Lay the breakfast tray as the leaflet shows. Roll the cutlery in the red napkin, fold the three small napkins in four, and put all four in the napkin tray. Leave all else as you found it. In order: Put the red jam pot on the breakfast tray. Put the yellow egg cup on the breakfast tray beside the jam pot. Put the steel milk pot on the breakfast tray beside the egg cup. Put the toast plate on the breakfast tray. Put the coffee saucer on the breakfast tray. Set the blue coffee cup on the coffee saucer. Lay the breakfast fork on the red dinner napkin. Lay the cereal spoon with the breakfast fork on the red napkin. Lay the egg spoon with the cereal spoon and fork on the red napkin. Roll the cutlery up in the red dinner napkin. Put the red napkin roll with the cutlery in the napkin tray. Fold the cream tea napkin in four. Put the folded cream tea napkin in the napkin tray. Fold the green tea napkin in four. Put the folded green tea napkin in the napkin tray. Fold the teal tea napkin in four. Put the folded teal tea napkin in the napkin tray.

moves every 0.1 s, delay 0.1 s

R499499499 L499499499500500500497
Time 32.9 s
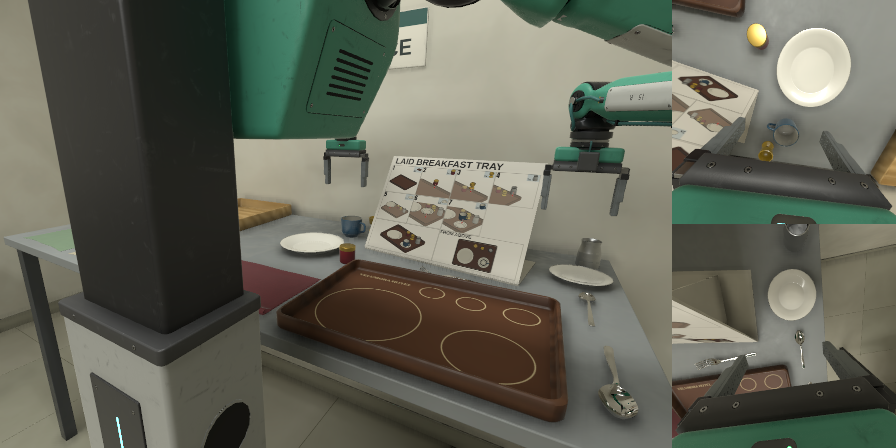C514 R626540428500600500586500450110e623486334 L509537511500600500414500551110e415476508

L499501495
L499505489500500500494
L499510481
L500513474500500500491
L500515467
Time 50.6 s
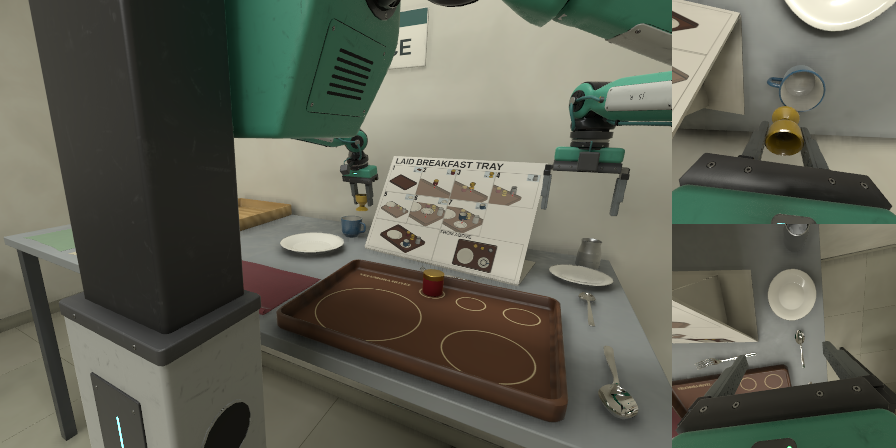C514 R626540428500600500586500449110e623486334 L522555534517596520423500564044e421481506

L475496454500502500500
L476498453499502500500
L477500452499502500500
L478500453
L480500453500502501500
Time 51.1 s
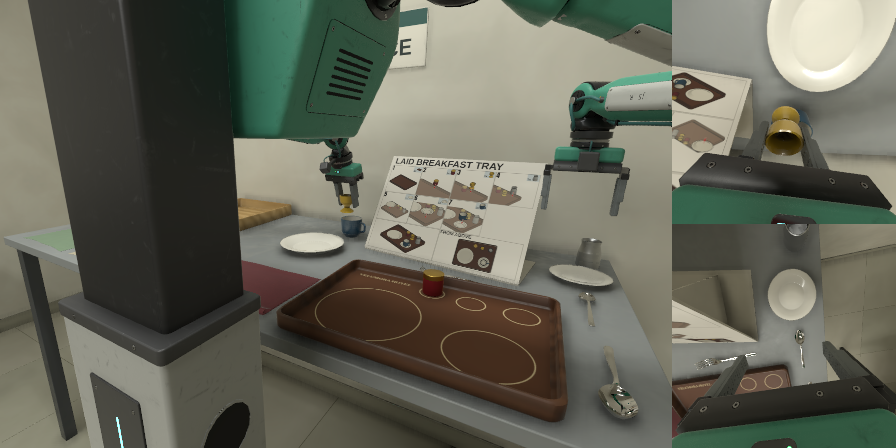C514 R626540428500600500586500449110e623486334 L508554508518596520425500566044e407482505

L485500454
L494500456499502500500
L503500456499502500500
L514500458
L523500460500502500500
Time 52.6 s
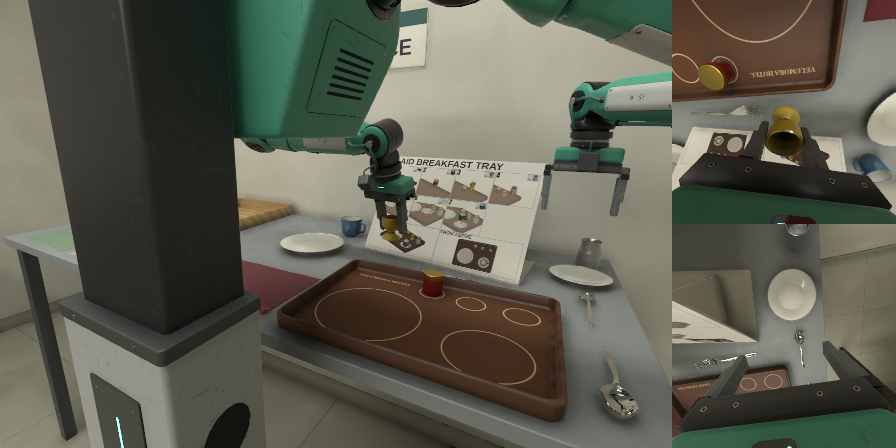C514 R626540428500600500586500450110e623486334 L539556446519597518432500573044e457500491

L532500461500502499500e542507475
L532500461500502499500e541506473
L531500462500502500500e539504471
L532500461500502500500e538503468
L532500461500502499500e537502467
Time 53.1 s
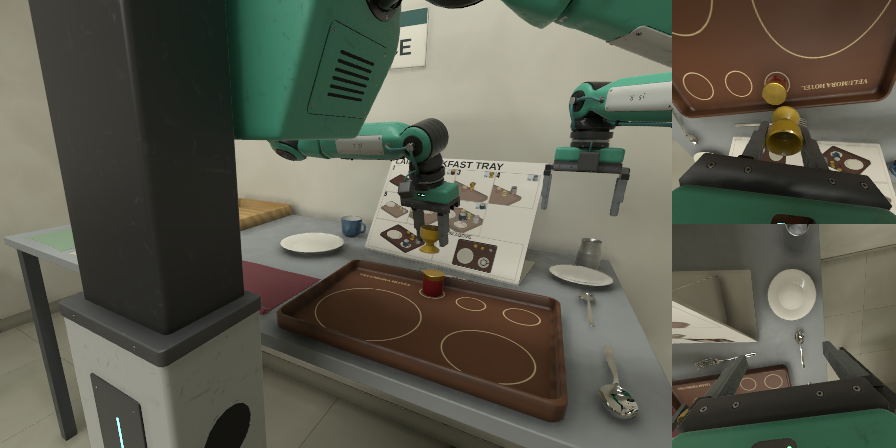C514 R626540428500600500586500449110e623486334 L556556425519597517435499576044e478503476

L530501463500502499500e534501467
L523507471500502499500e524503472
L516515479
L507521489
L502523496
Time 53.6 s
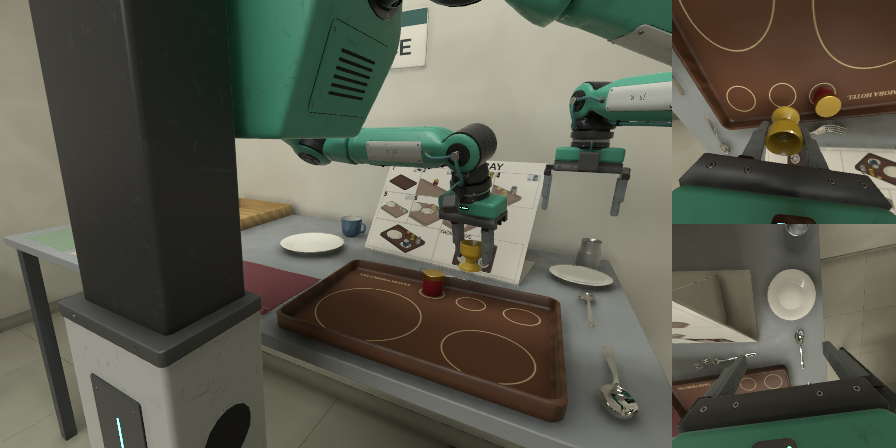C514 R626540428500600500586500449110e623486335 L569562409520597517437500577044e489505463

L499520500
L498514500
L498507499
hold
hold
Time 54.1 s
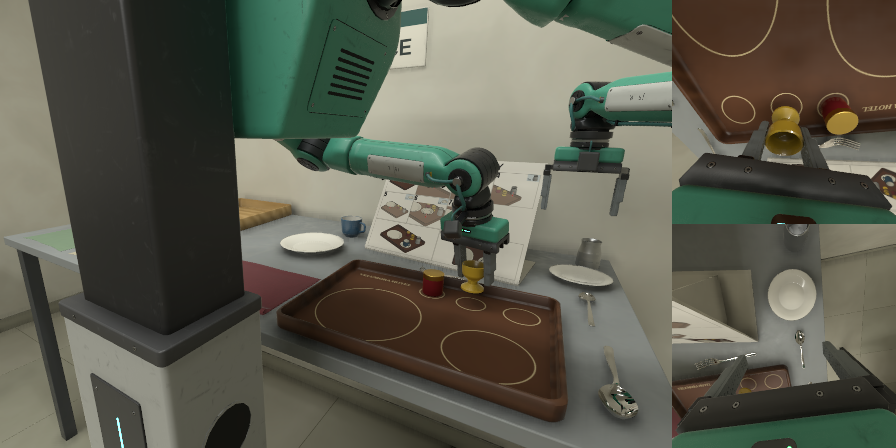C514 R626540428500600500586500449110e623486334 L569569409520597516437500577044e488507461

hold
L500506501
L500513502
L500515502
L500511501
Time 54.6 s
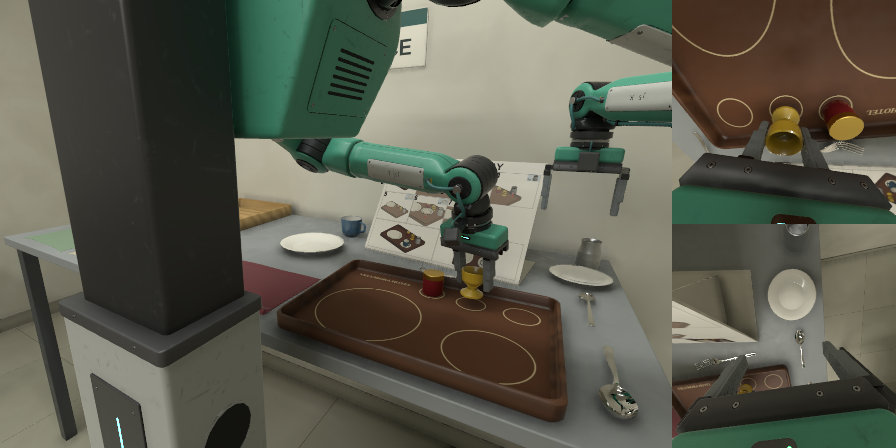C514 R626540428500600500586500449110e623486334 L570574410520597516437500577044e488508460

L499509500e499506495
L499508499
L499506499
hold
hold
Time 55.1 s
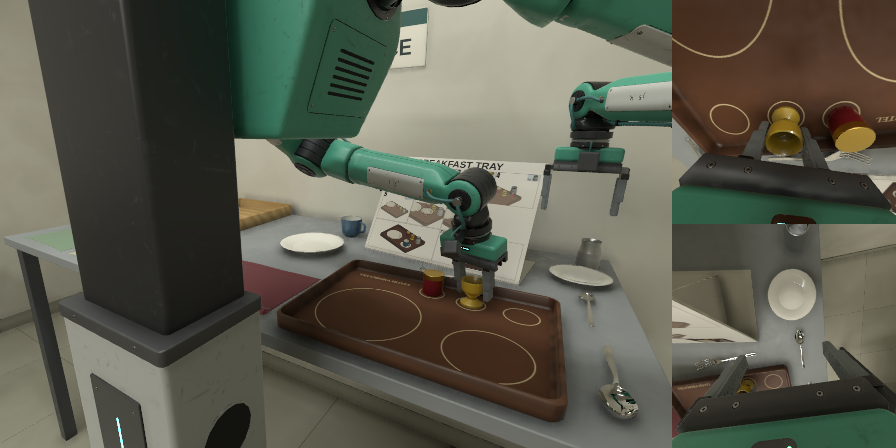C514 R626540428500600500586500449110e623486334 L570577410520597516437500577044e487510459

L498500500500500501518
hold
hold
hold
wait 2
R505501504501500499497 L498490499
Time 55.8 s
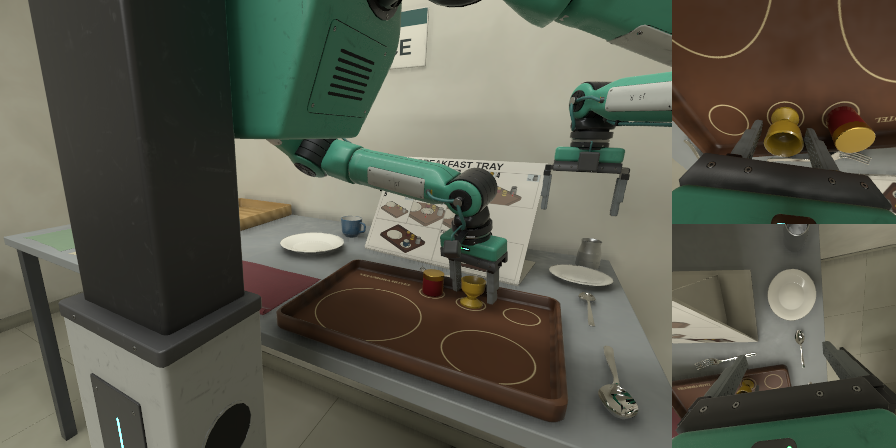C514 R626540428500600500586500449110e623486334 L570578410519597516437499577062e488510459

R513504510503500498491 L497480498
R521507516505500497500 L495470497
R527510519506500497493 L492464498e501491509
R533512523507501496500 L486463503500498500500
R536513526507501495493 L478467509500495500500
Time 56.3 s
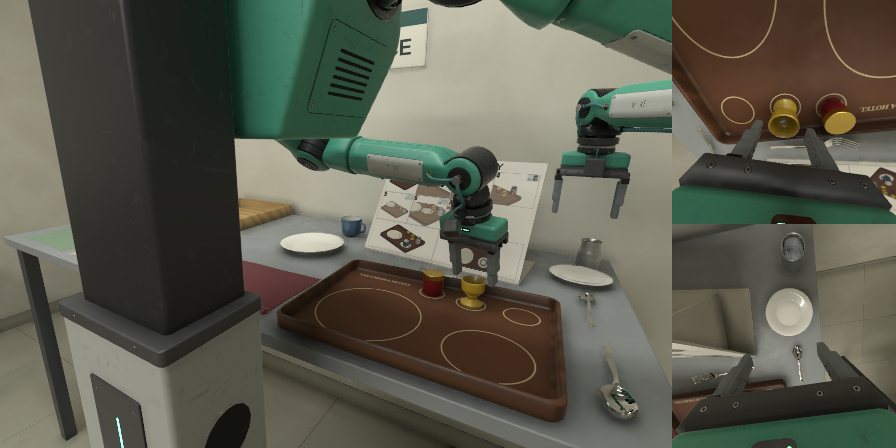C514 R636544435503600507586501449094e622489339 L567565409520597516437500577062e488506464

R535515529507500495500 L469473518500492500500
R532517530507500495496 L462480524500490500500e474500526
R528518528506500496500 L458484528500488500500e469503526
R523517526505500496497 L458486528500488500500e470496528
R518515522504500497500 L457485528500488501500e471489530
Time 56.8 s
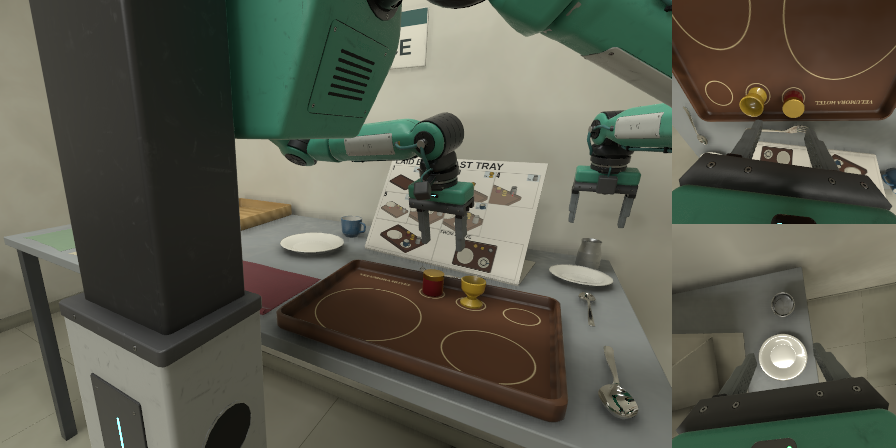C514 R654553450510598518586500449080e620494352 L550553420517597519425501566062e474504478

R514513518503500498500 L457485528500488501500e473478533
R510509513502500498500 L458485528501488500500e471480530
R507505510502500498500 L458486529501488500500e467485526
R503502505 L456486528500488501500e466478528
R500500501501500499497 L456486528500488501500e464477527
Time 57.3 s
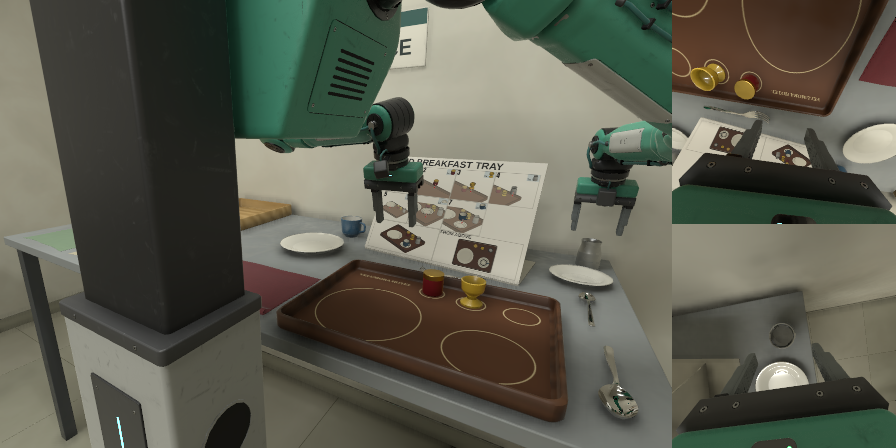C514 R661559458513597522586500449080e618496359 L529545436513597523412500548062e458494494

R498499499500500500497 L457487527500488501500
R499499499 L456488527500487501500
L455489527500486500500e454483517
R498498500 L455491526500485500500e455476517
L454492526500484500500
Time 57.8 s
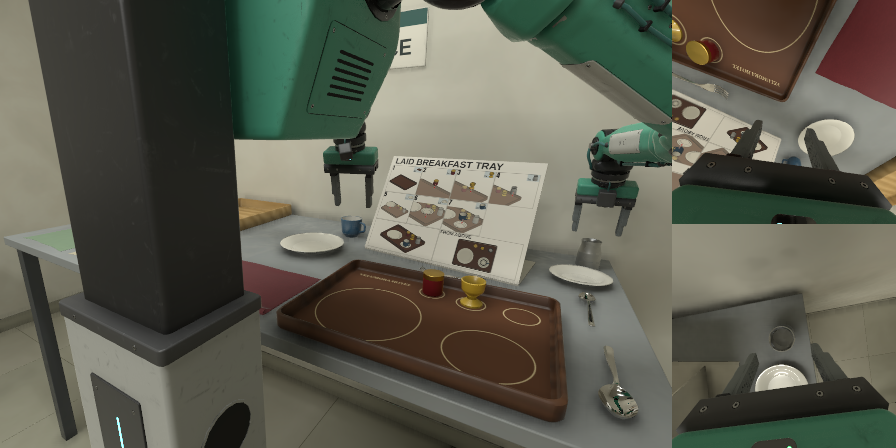C514 R661559458513597522586500449077e618496359 L506539451507597525403500526062e435485504

L454492525500484501500
L454492525500485501500
L454493524500485500500
L453493525501484500500
L454493525501484501500
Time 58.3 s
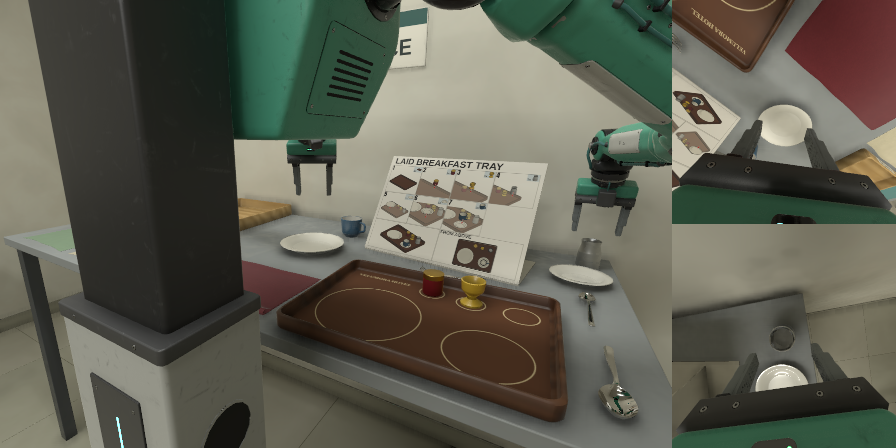C514 R661559458513597522586500449077e618496359 L483535464500597525400500498062e405479506

L454492525500485501500
L454492524500485500500
L453492524500484500500
L455493524500484500500
L454493525500485500500
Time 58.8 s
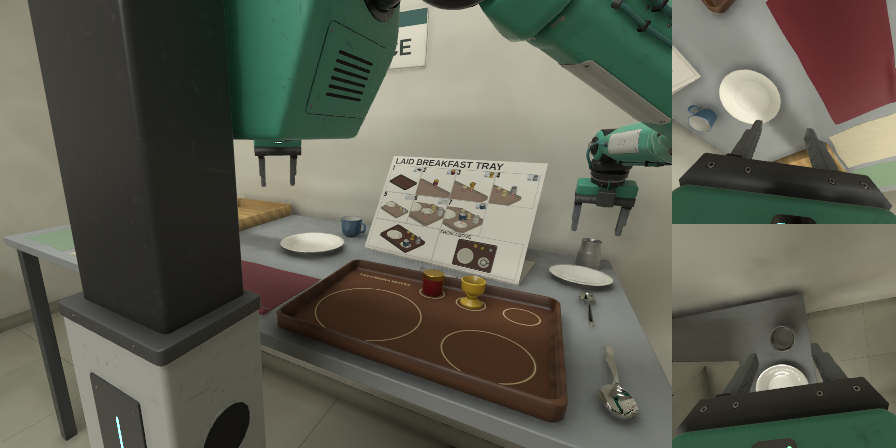C514 R660559458513597522586500449077e618496359 L459531478492597524405500470062e374469497

L455493524500485501500
L455492524501485501500
L456492523501485500500
L459493522500486500500
L461493520500487500500
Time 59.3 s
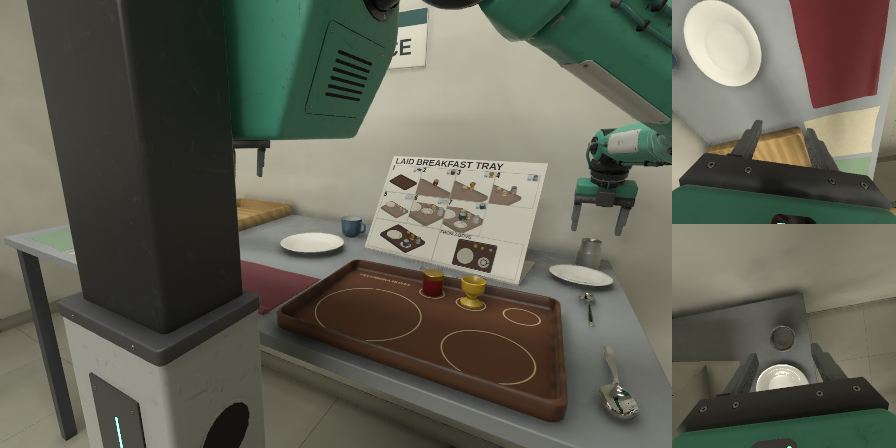C514 R660559458513597522586500449077e618496359 L434527493486597521418500443062e350459480

L468494517500489500500
L474495514500491500500
L481497510501493501500
L486497507501495501500
L492498503
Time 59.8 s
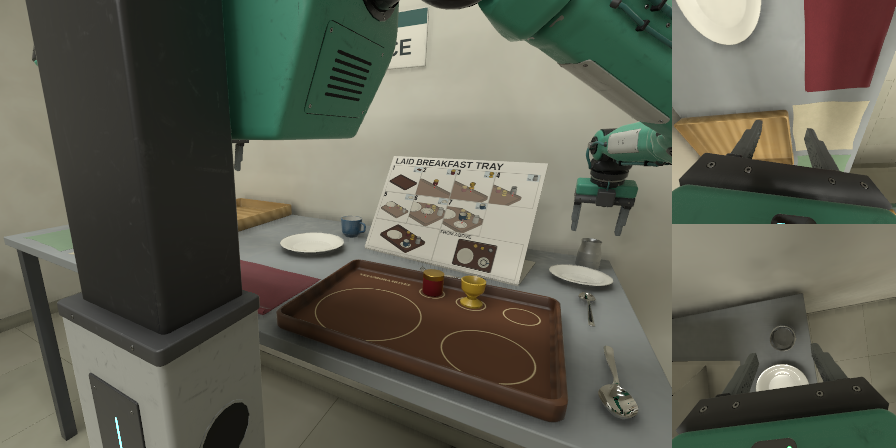C514 R660559458513597522586500449077e618496359 L422526500482597519427500431062e342454470

hold
L499499499500500500500
hold
L500499499
hold
L501500498
R499498498
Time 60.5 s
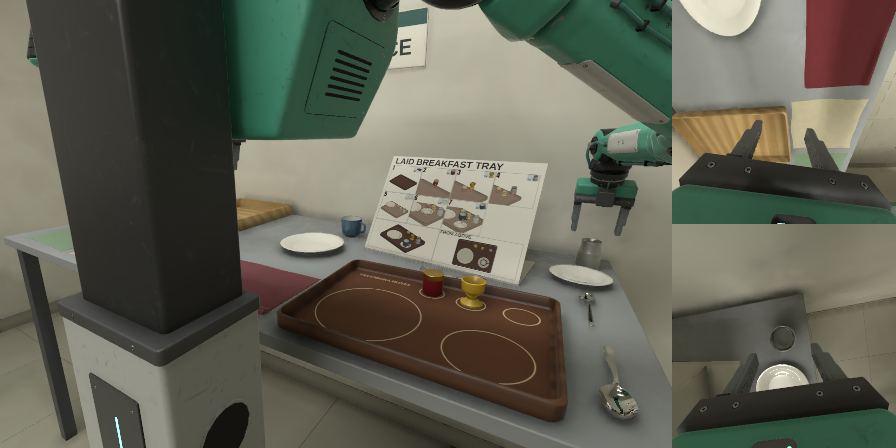C514 R660559458513597522586500449077e618496359 L421525500482597518428500431062e341454470

hold
L500499499
hold
hold
R501507502
R503516504501500500495
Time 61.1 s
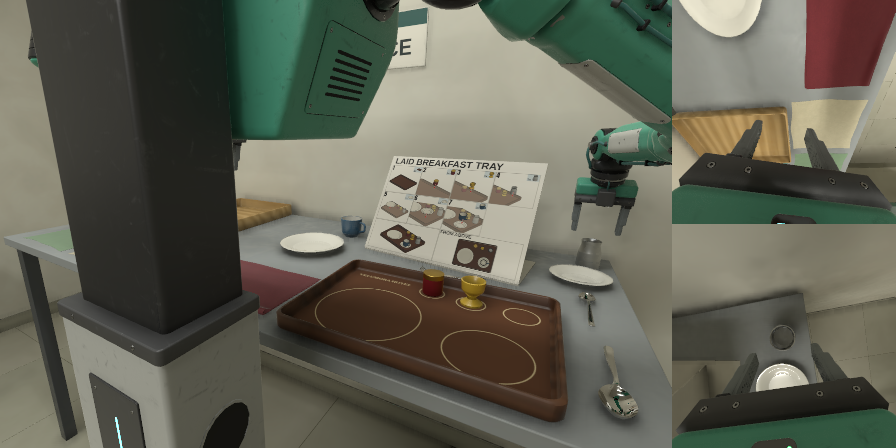C514 R661560458513597522586500449077e618496360 L421525500482597518428500431062e341454470

R504526507
R505531507
R503531507
R502526505500501499500e496499518
R501520502e501491514
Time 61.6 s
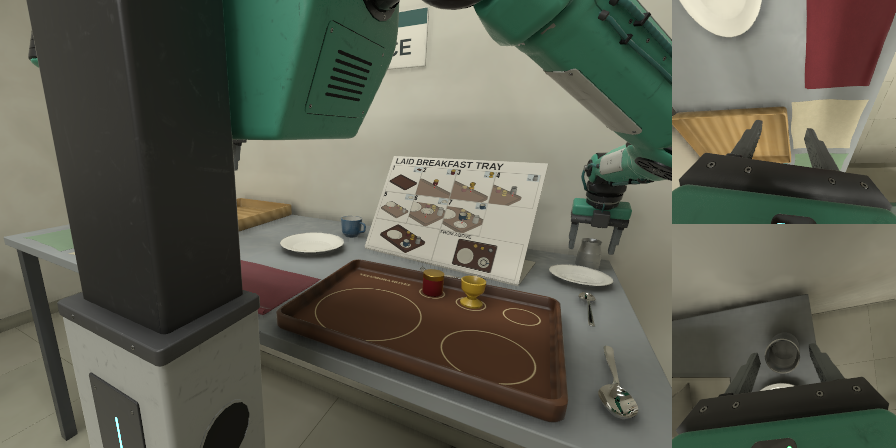C514 R662575462513597522586500449072e615500368 L421525500482597518428500431062e341454470

R502513500e502490511
R501506499e501495508
hold
R500499499
hold
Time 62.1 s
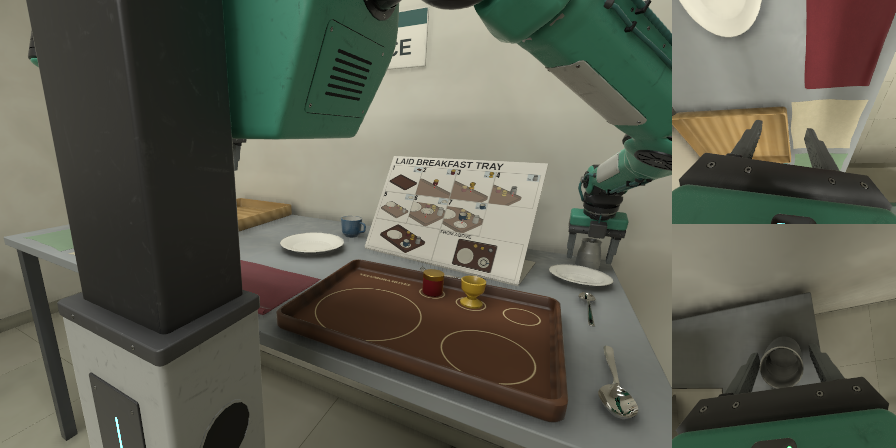C514 R663579462514597522586500448072e616497370 L421525500482597518428500431062e341454470

R500499499500500500496
hold
R499499499500500500496
R499499499
R499499499500500500496
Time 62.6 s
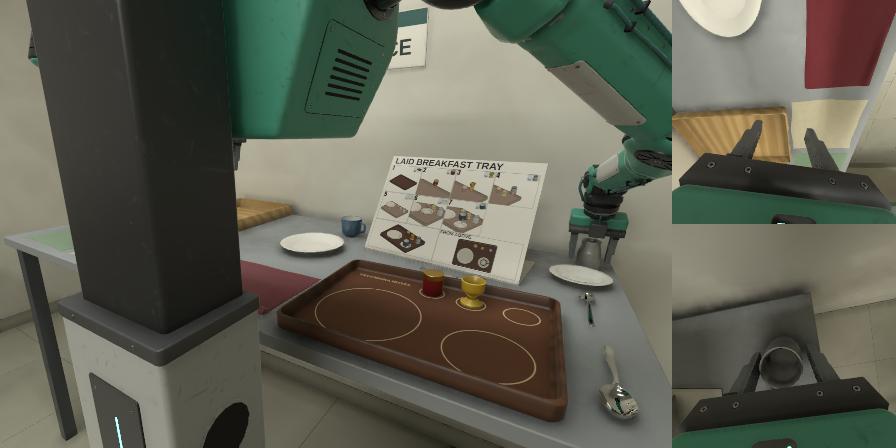C514 R663579462514597522586500448065e616497370 L421525500482597518428500431062e341454470

hold
R500499499500500500496
hold
R500499499501500500496
hold
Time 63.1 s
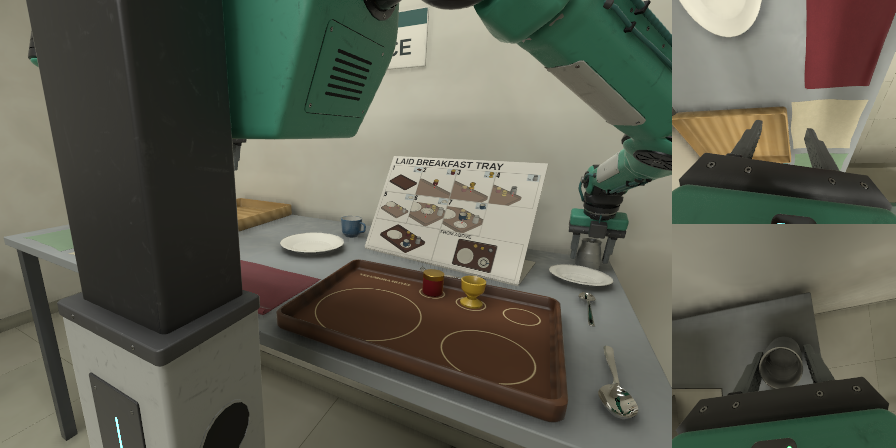C514 R663579463513597522586500448053e616497370 L421525500482597518428500431062e341454470

R499499499500500500496
R499499499
R499499499500500500496
hold
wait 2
R499490498
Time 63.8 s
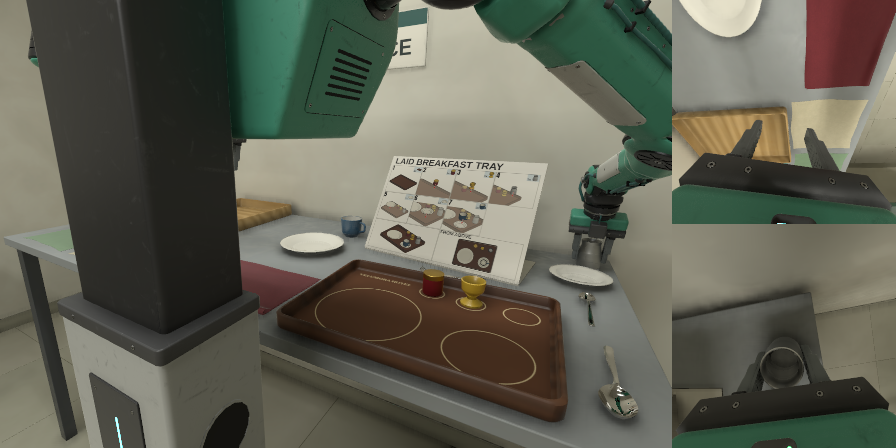C514 R663579462513597523586500448050e616497370 L421525500482597518428500431062e341454470

R499480497
R498469496
R495465493
R490467487
R485475481
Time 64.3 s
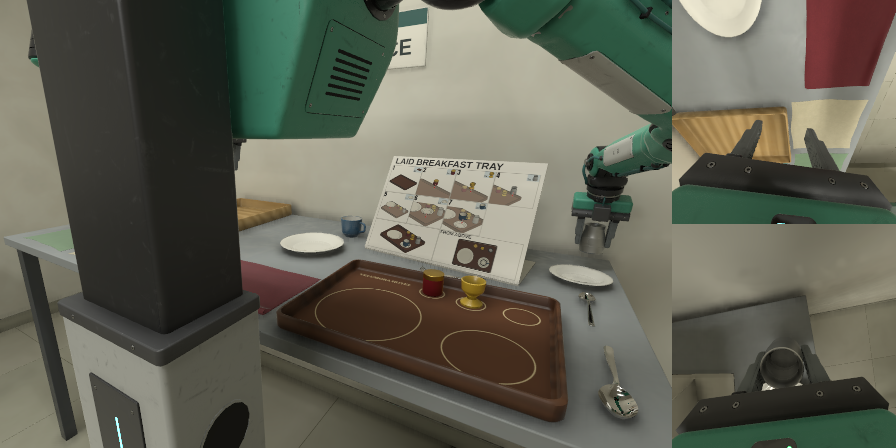C514 R661565459514596523586500448050e620491361 L421525500482597518428500431062e341454470

R478485473
R473492468
R471497464
R471498464
R470498464
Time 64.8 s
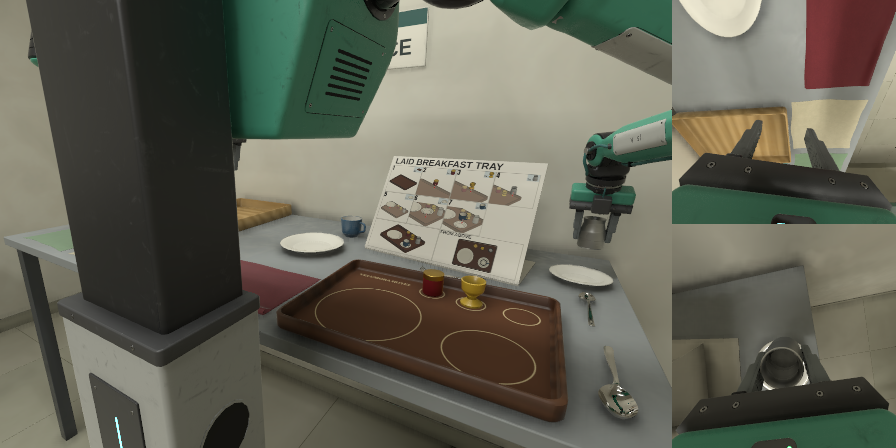C514 R648561444514596523585500448050e623486341 L421525500482597518428500431062e341454470

R469498463
R470498463
R470498463
R469498464
R469499466
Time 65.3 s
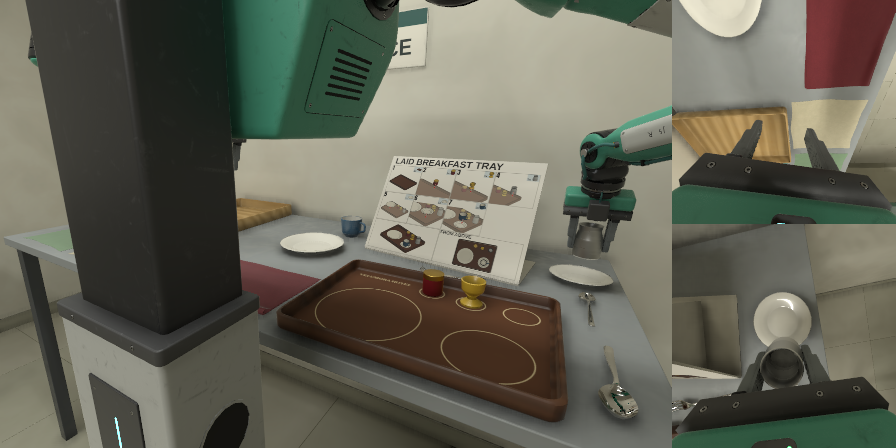C514 R632560425514596523586500448050e623479323 L421525500482597518428500431062e341454470

R468499467
R466499469
R464499471
R463500473
R461501475
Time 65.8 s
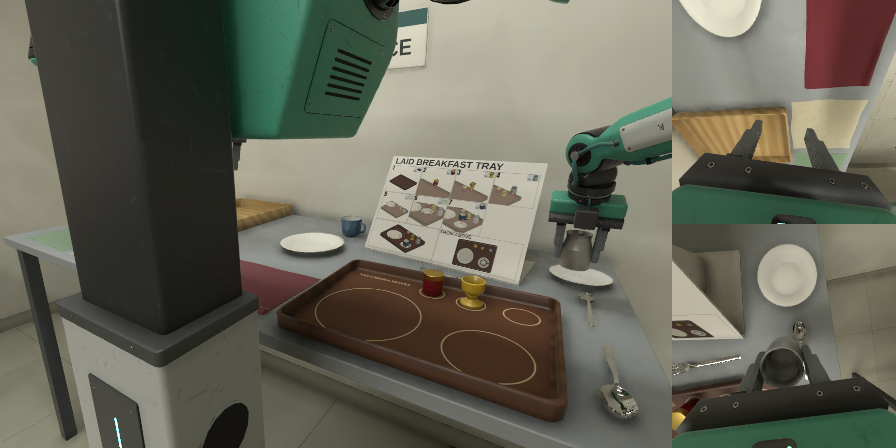C514 R614559410514596523585500448050e621471311 L421525500482597518428500431062e342454470

R459501477
R459501478
R459501478499499500500
R462503480
R467506483
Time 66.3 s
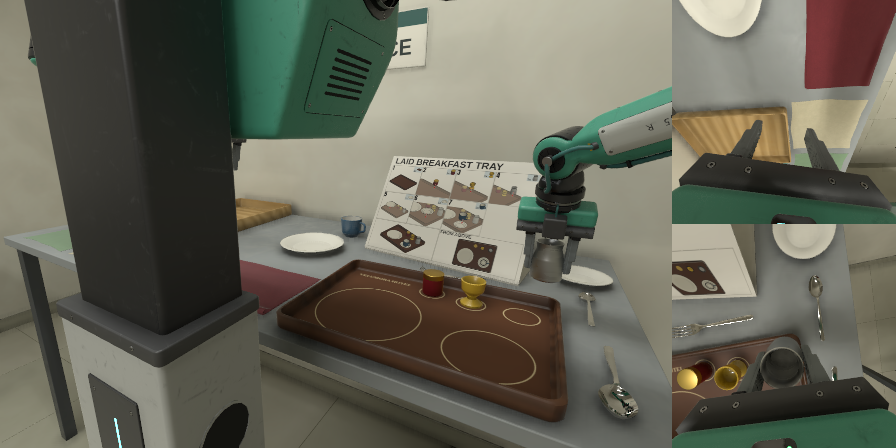C514 R593560399514596522586500449050e620471308 L421525500482597518428500431062e342454470

R478513488
R489518493
R497518497
R499514499
R500507499
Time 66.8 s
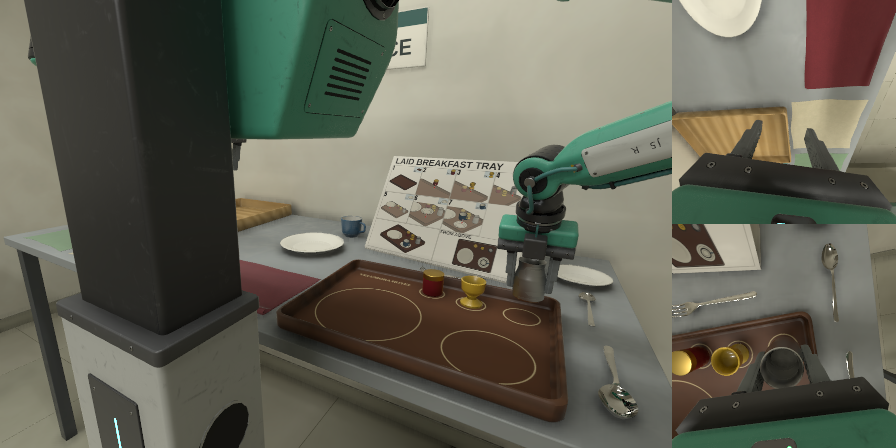C514 R586569396513597522586500449050e619476309 L421525500482597518428500431062e342454470

R500502499
hold
hold
R498506499
R497514500
R497516499
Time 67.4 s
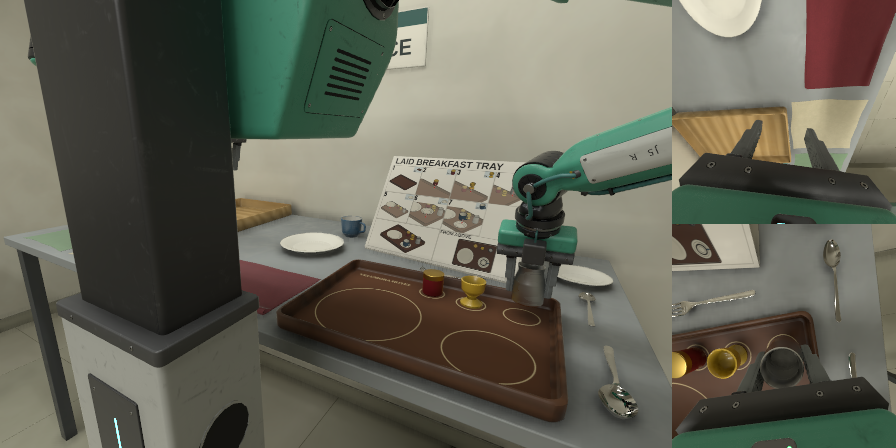C514 R586572396513597522586500449050e618478309 L421525500482597518428500431062e342454470

R497513499
R499511499
R499509499
R499505499
hold
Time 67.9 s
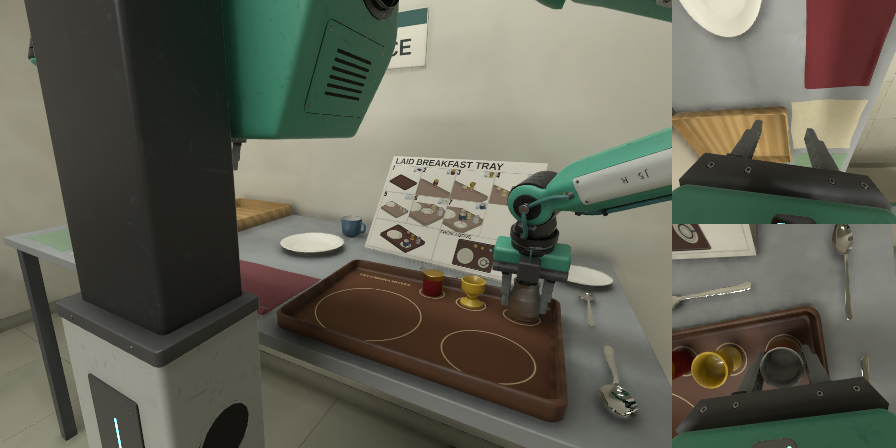C514 R585577396514596523586500449050e618482310 L421525500482597518428500431062e342454470

hold
R500503499500500501513
hold
hold
R499499499
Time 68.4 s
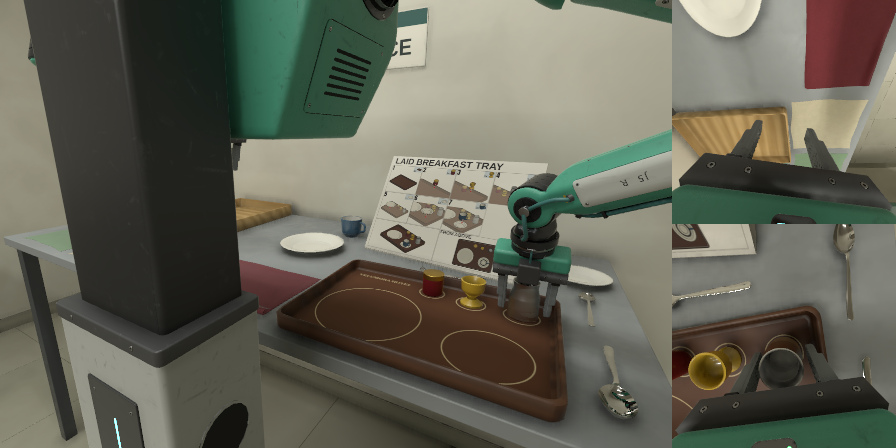C514 R586578396513597523586500449063e618482310 L421526500482597518428500431062e342454470

hold
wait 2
R499491498
R498481497
R497471496
R495464497500501500496
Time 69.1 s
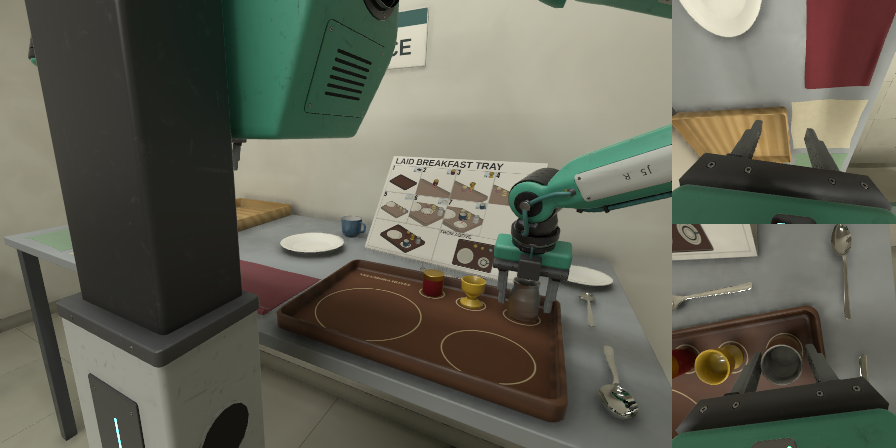C514 R585573395513597523586501449063e618478309 L421525500482597518428500431062e342454470

R495461501
R495462505
R495466506500500500496
R496471506
R497479504500500500496
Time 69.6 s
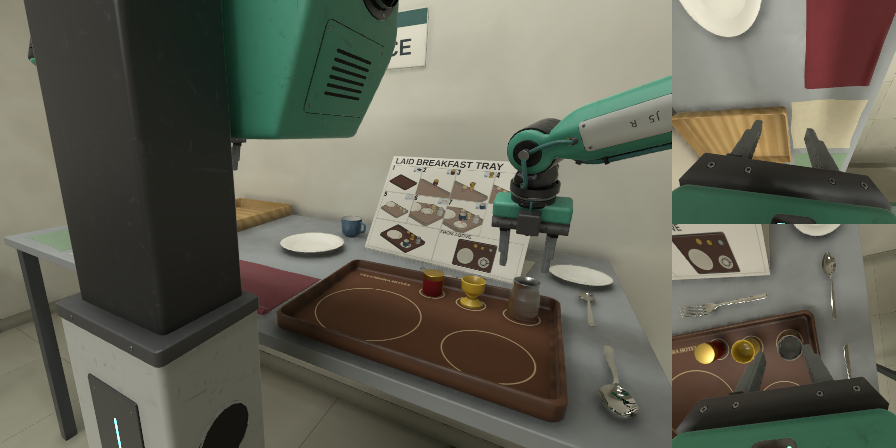C514 R583554397513597522585500448055e620471308 L421525500482597518428500431062e342454470

R497485503
R499492501500500500496
hold
R500500499500500500497
hold
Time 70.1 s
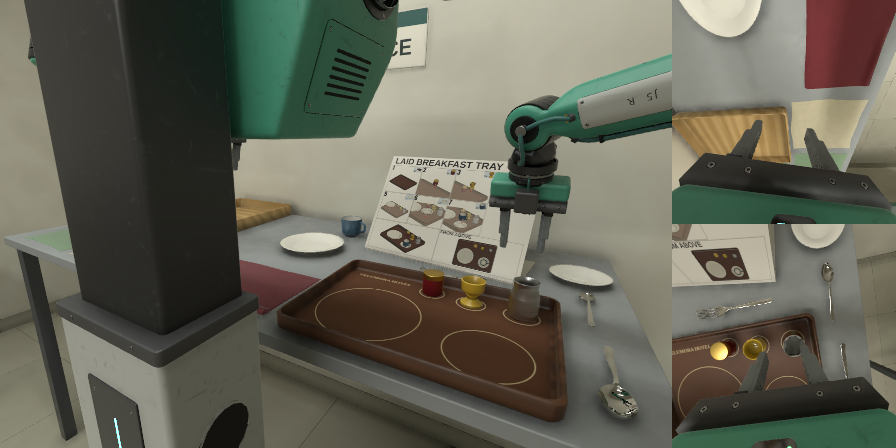C514 R582549398513597522585500448044e620470308 L421525500482597518428500431062e342454470

hold
hold
R499500500
R496502504501500501500
R490505510503500505500e501507507
R483509518505500509500e502510513
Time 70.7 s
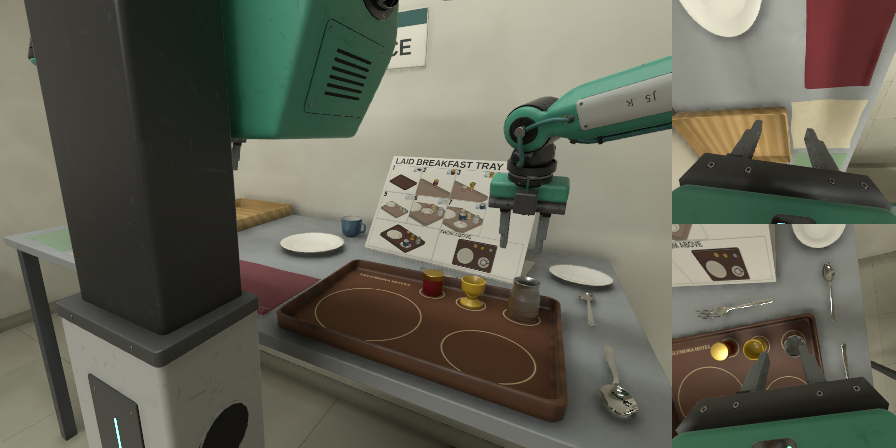C514 R580550400510597524585504448044e620472310 L421525500482597518428500431062e342454470

R477513527507501512500e503515519
R468515535508501515500e503522526
R462515541509501517500e503524532
R455514547510501520500e503524538
R449512551511500522500e502522546
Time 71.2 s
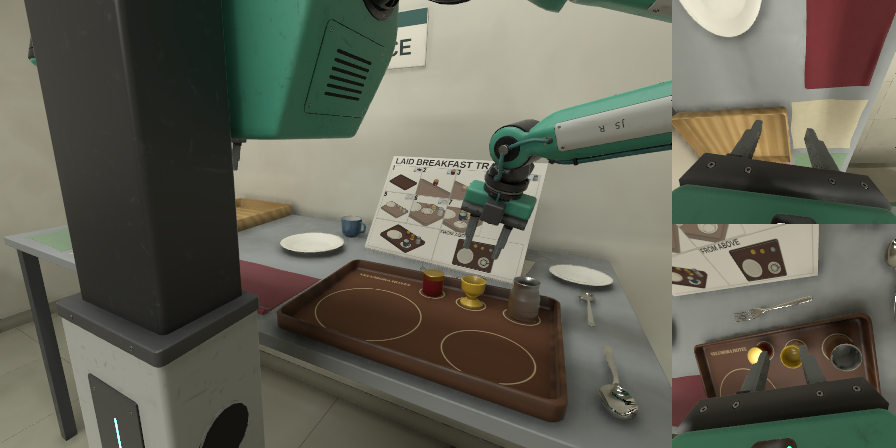C514 R566557417488592536581530449044e622483324 L421525500482597518428500431062e342454470

R446509553511500523500e501519552
R443506554510499523500e500516558
R442502553509498523500e497512564
R444498550508497522500e495504568
R448496546507497521500e493496570
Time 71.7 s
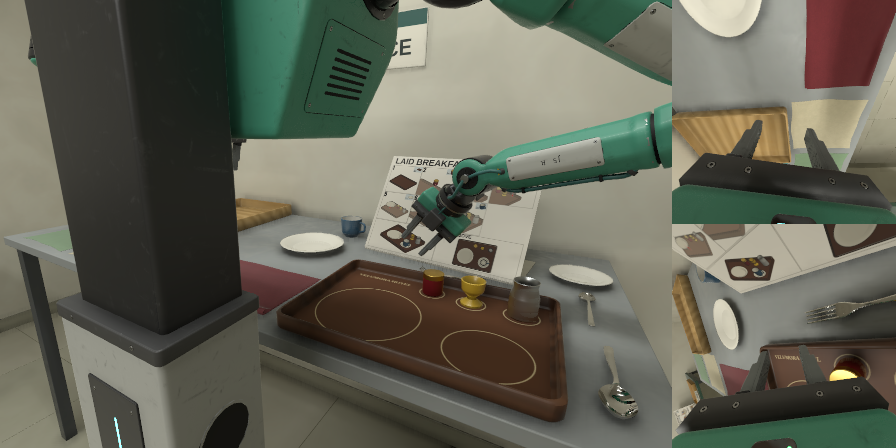C514 R537561445453573550561568459044e621490355 L421525500482597518428500431062e342454470

R454495542507496519500e490490570
R461494538506495516500e487484568
R468493535505495513500e485478564
R475492532504495511500e482474561
R482491528504495509500e481473554
